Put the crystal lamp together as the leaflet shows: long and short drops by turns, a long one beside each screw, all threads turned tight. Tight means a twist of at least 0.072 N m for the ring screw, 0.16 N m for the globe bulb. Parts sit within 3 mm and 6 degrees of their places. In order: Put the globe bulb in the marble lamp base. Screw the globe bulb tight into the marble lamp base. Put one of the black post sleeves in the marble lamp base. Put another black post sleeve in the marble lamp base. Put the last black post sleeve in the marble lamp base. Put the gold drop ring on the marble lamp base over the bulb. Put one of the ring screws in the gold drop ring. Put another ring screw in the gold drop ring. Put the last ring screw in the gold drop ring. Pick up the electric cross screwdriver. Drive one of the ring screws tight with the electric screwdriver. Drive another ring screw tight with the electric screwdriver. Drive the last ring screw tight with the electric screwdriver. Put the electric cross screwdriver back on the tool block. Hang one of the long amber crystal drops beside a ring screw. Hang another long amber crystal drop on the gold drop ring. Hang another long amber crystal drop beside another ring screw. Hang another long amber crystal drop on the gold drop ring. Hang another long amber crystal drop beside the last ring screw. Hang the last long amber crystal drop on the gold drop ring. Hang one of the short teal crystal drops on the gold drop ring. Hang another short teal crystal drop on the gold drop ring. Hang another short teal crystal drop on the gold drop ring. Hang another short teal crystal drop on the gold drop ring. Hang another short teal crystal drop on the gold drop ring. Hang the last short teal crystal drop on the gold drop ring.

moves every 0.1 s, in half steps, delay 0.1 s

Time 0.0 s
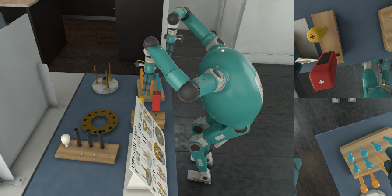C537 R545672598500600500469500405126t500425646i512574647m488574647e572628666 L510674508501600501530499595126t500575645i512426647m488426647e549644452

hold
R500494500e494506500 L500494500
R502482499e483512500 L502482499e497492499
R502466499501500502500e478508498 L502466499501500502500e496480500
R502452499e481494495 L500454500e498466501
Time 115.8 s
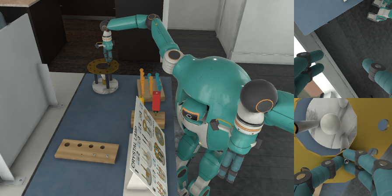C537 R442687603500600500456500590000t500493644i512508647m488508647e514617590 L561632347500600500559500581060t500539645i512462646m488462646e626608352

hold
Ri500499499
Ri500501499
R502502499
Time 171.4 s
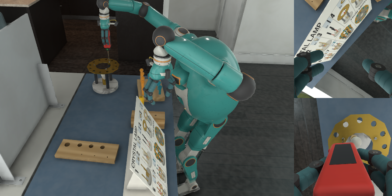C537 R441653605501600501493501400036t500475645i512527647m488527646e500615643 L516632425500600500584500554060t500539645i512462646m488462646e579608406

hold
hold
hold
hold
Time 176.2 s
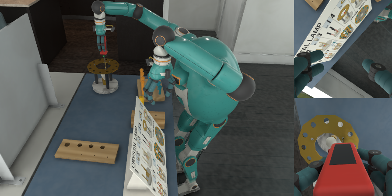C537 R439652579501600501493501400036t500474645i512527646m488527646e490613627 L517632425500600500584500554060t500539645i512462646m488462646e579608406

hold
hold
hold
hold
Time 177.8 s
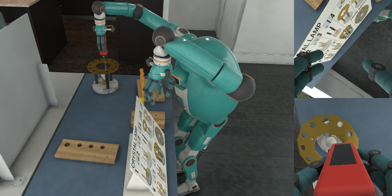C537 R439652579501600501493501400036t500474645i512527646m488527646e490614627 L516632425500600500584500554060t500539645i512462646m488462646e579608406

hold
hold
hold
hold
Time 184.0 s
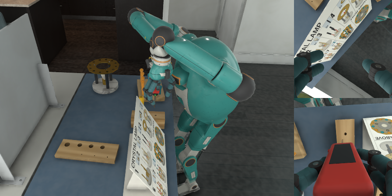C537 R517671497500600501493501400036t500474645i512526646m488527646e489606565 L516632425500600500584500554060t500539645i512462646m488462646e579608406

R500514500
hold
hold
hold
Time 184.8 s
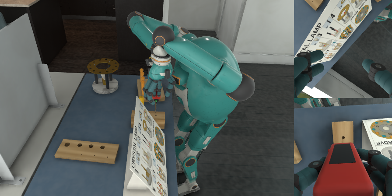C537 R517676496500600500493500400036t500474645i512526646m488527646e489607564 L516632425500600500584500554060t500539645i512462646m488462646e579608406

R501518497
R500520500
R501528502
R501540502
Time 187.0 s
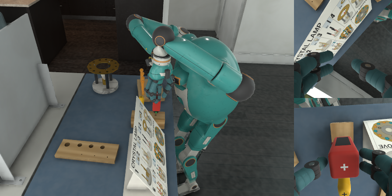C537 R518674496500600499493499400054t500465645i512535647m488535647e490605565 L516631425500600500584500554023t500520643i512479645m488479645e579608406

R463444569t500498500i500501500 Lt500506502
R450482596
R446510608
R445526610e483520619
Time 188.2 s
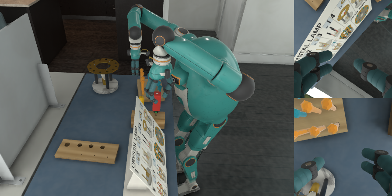C537 R487679558501600499493499400058t500462645i512537647m488536647e493616634 L516631425500600500584500554033t500526645i512476646m488476646e579608406

hold
hold
hold
R500500500
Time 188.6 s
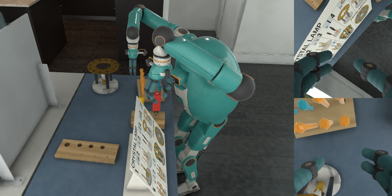C537 R485681561500600500493500400058t500462645i512537647m488536647e493617635 L516632425500600500584500554033t500526645i512476646m488476646e579608406

B500501496
B499502490
B499503482
B499504474
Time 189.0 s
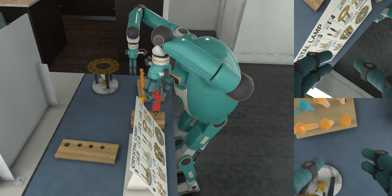C537 R486681563500600500491500400058t500462645i512537647m488536647e497617637 L514632426500600500585500553033t500526645i512476646m488476646e576608406

B498505467
B498506461
B498508454
B497509448
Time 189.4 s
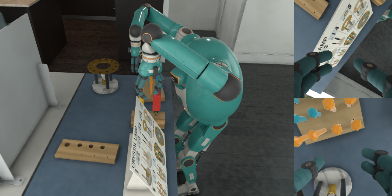C537 R490681572500600500480500402058t500462645i512537647m488536647e510617644 L504632432500600500590500543033t500526645i512476646m488476646e562608405

B497509442
B497510436
B497511433
B496512429
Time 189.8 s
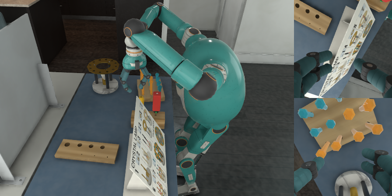C537 R500681585500600500463500407058t500462645i512537647m488536647e534617653 L488632445500600500597500526033t500526645i512476646m488476646e539608409

B496513426
B496513423
B497513420
B497513419
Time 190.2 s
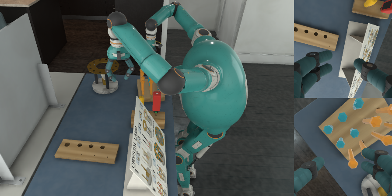C537 R516681598500600500442500418058t500462645i512537647m488536647e565617656 L472632465500600500600500503033t500526645i512476646m488476646e513608418

B496514417
B496514417
B496513418
B496513419
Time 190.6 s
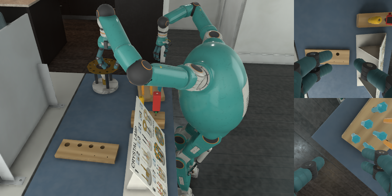C537 R536681608500600500424500435058t500462645i512537647m488536647e599617652 L460632490500600500598500478033t500526645i512476646m488476646e488608435

B496513421
B496513424
B497512427
B497511431
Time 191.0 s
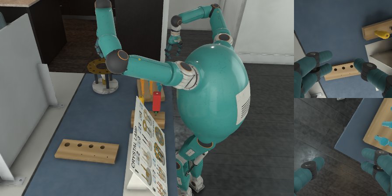C537 R557681612500600500410500455058t500462645i512537647m488536647e628617641 L455632516500600500589500455033t500526645i512476646m488476646e469608455

B497511435
B497510441
B497509445
B497508451
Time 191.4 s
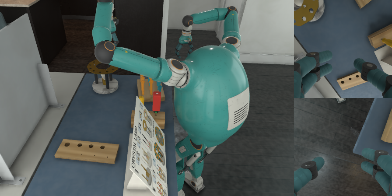C537 R574681612500600500404500474058t500462645i512537647m488536647e649617627 L456632538500600500579500439033t500526645i512476646m488476646e458608475

B498507459
B498505466
B499504472
B499503479
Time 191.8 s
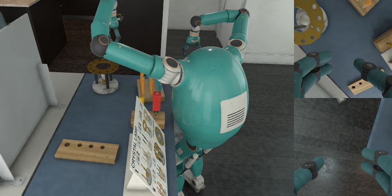C537 R585681611500600500401500485058t500462645i512537647m488536647e660617618 L458632551500600500571500430033t500526645i512476646m488476646e453608487

B499502487
B499501494
hold
hold
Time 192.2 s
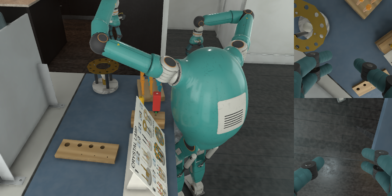C537 R588681610500600500401500489058t500462645i512537647m488536647e662617615 L459632555500600500569500427033t500526645i512476646m488476646e452608490

hold
L527532502500496500500
L555564502500492500500
L569582500500490500500
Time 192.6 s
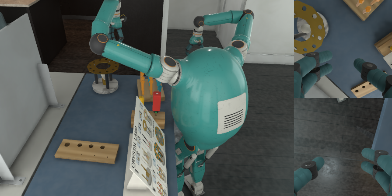C537 R588681610500600500401500489058t500462645i512537647m488536647e662617615 L465639555500600500571500429033t500526645i512476646m488476646e452609488

L572588503502490499500
L575590504501490497500
L577592503499490498500e498504516
L576590502499490498500
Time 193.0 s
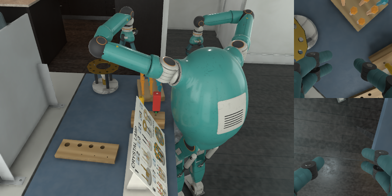C537 R588681610500600500401500489058t500462645i512537647m488536647e662616615 L481659556500600500576500435033t500526645i512476646m488476646e451612490

L576588502501490497500
L572594503501490497500
L564592502502492499500
L543586500502494499500
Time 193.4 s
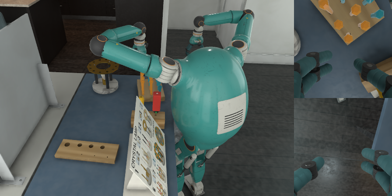C537 R588681610500600500401500489058t500462645i512537647m488536647e662616615 L497679557500600500581500441033t500526645i512476646m488476646e450615500

L522572500
L506542500
Le501500502
hold
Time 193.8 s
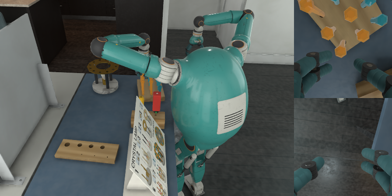C537 R588681610500600500401500489058t500462645i512537647m488536647e662617615 L500689557500600501582500442033t500526645i512476646m488476646e449618503

hold
L500528500
L498558501
L499554503
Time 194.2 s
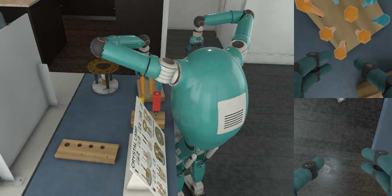C537 R588681610500600500401500489058t500462645i512537647m488536647e662617615 L500695557500600500582500442033t500526645i512476646m488476646e449621505

L501536502
L500518500500500500500
hold
L500500500
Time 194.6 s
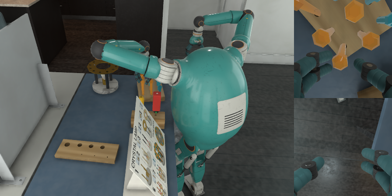C537 R588681610500600500401500489058t500462645i512537647m488536647e662617615 L500700557500600500582500442033t500526645i512476646m488476646e448623506

hold
Lt500496500i500504500m500504500
Lt500492500i500507500m500507500
Lt500493498i500505499m500505499
Lt500498500i500502500m500502500
Lt500496500i500504500m500504500
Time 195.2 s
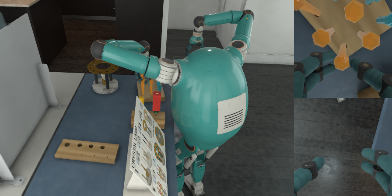C537 R588681610500600500401500489058t500462645i512537647m488536647e662617615 L500700557500600500582500442021t500519644i512481646m488481646e448623506

Lt500498501
Lt500496500i500504500m500504500
Lt500495498i500504499m500504499
Lt500485493i500510496m500511496
Lt500477489i500517493m500517493
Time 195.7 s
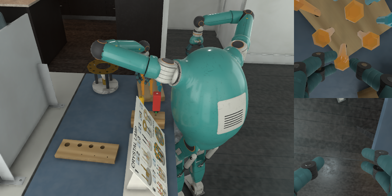C537 R588681610500600500401500489058t500462645i512537647m488536647e662617615 L500700557500600500582500442017t500517645i512483646m488483647e448623506

Lt500480490i500515494
L500492500t500480491i500516494m500517493
L500478500t500481491i500515494
L498446501e507470486
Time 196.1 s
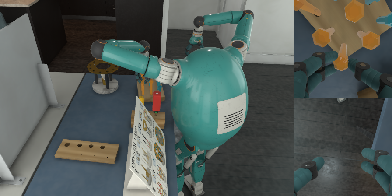C537 R588681610500600500401500489058t500462645i512537647m488536647e662617615 L500698557500600500582500442014t500515644i512485646m488483646e448622506

L493418503t500482492
L470404510500498500500
L445408518i500514495
L429412527498498501500m500516494
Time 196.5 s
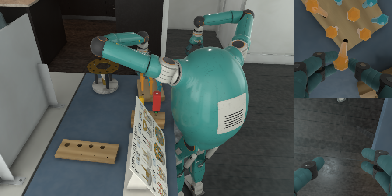C537 R588681610500600500401500489058t500462645i512537647m488536647e662616615 L495681558500600501582500443014t500515644i512485646m488483646e450615499

L423418533498498501500
L422420538501496502500
L424420541501496502500e508482510
L424424548e511478528
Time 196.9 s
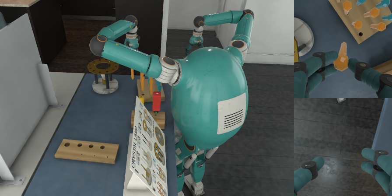C537 R588681610500600500401500489058t500462645i512537647m488536647e662617615 L478662565501600501583500444014t500515644i512485646m488483646e451612498

L424430559499498503500t500483493i500513495
L423450570499496503500
L423474581501496502500
L426488590501496502500
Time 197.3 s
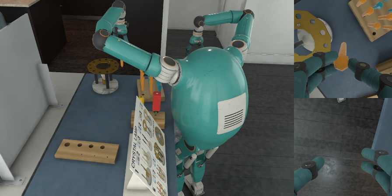C537 R588681610500600500401500489058t500462645i512537647m488536647e662617615 L462649579501600500584499446014t500515645i512485646m488484646e454610510

L432492594500496504500t500484492m500515494
L447496588500496504500t500484493m500514495
L461498578501496504500i500512496
L468506569
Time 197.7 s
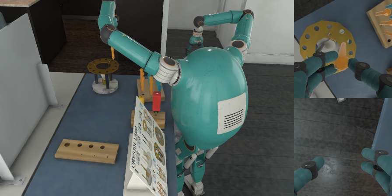C537 R588681610500600500401500489058t500462645i512537647m488536647e662616615 L448647598501600500586499448014t500515645i512485646m488483646e462611531

L476532553
L486550534501498502500
L492536516t500485494
L498512505501500502500
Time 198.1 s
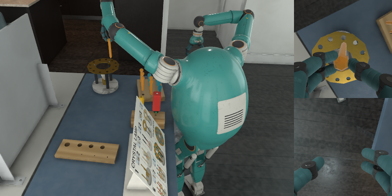C537 R588681610500600500401500489058t500462645i512537647m488536647e662617615 L444654608501600500586499450014t500515645i512484646m488483646e466615540

Lt500486494i500511496m500514495
Lm500513495
hold
hold
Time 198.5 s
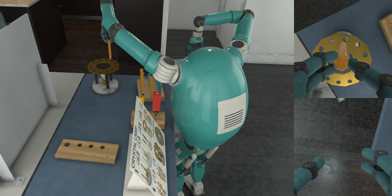C537 R588681610500600500401500489058t500462645i512537647m488536647e662616615 L444654608500600500586500449014t500515645i512485646m488484646e466616540

L507504501503500503500
L520512501509500505500
L519524499508500503500e476500467
L508538499e485506478
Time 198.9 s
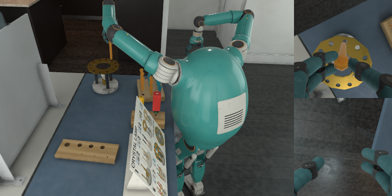C537 R588681610500600500401500489058t500462645i512537647m488536647e662616615 L447657609497600504586504450014t500515645i512485646m488484646e462616535

L503558501
L500580500
L500592500
L500592500
